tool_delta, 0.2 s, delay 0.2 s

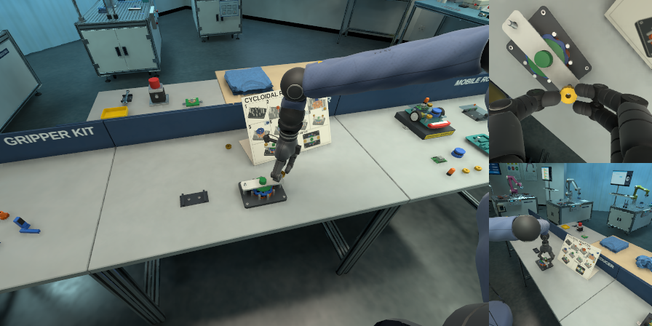R 141 656 614, -1 100 1, 50 0 86, 19, tips 0 -26 159, 15 15 161, -15 15 161. Base. Head -13 44. Camera 752, 0 70 71, 100 0 0

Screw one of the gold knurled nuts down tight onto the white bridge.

R501499501500500500485t500507497i500493497m500494497
